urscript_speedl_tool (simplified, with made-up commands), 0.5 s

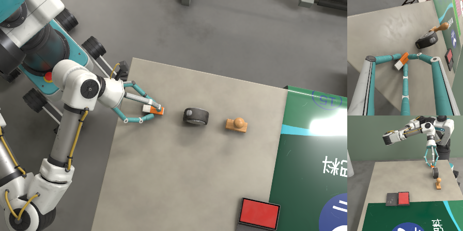R -47 1274 245, 69 72 -14, 18 -35 -92, 25, tips 0 -20 199, 13 8 198, -18 12 200. Camera 1292, 1 98 17, 100 -1 0

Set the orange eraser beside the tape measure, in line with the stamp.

speedl(in_tool([0.034, 0.022, -0.127, 0.00, 0.00, 0.00]), a=5)
rq_move(187)
set_thumb([0.000, -0.016, 0.001])
set_index([0.021, 0.011, 0.002])
set_middle([-0.014, 0.006, 0.000])
